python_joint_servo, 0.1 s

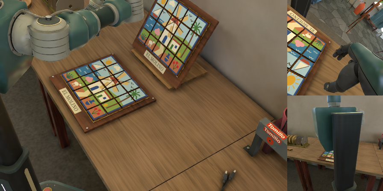R joints 80 20 -100 62 -55 83 73, 530 -14 965, -1 2 -100, -79 61 2, 71, tips 15 3 125, 24 90 126, 6 90 126, -10 40 65, -22 40 58. Torso joints 806. Base. Camera -566 -640 1848, 67 23 -71, 33 -95 1
arm.servo_j([1.400, 0.350, -1.738, 1.083, -0.954, 1.442, 1.269])
arm.gripper.move(0.071)
arm.move_thumb(0.015, 0.003, 0.125)
arm.move_index(0.024, 0.090, 0.126)
arm.move_middle(0.006, 0.090, 0.126)
arm.move_ring(-0.010, 0.040, 0.065)
arm.move_little(-0.022, 0.040, 0.058)
torso.move(0.806)
base.move(0.000, 0.000, 0.000)

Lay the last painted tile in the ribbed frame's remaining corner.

arm.servo_j([1.415, 0.337, -1.735, 1.110, -0.957, 1.427, 1.307])
arm.gripper.move(0.072)
arm.move_thumb(0.015, 0.004, 0.125)
arm.move_ring(-0.010, 0.040, 0.066)
